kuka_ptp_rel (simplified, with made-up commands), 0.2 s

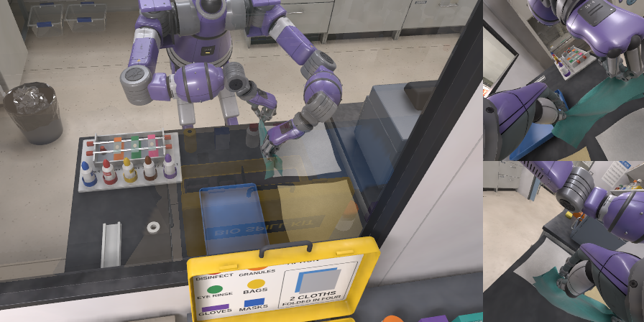R joints 117 22 -82 106 87 -60 0, 435 104 158, 0 1 -100, 11 99 1, 0, tips 18 45 121, 22 58 126, 7 50 123, -10 44 55. L joints 106 27 -54 65 97 -92 -62, 590 106 157, 0 1 -100, 11 99 1, 0, tips 15 -60 120, 21 -71 125, 4 -71 124, -13 -69 121. Torso joints 339. Base. Camera 1416 -281 1169, -61 20 -76, 26 97 5

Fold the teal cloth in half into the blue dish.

R: PTP_REL {A1 0.05, A2 0.10, A3 0.01, A4 0.31, A5 -0.11, A6 0.00, A7 0.24}
L: PTP_REL {A1 -0.05, A2 0.14, A3 0.04, A4 0.45, A5 0.00, A6 0.04, A7 0.27}
SET_base({forward 37.1, left -5.5, turn_left 0.09})
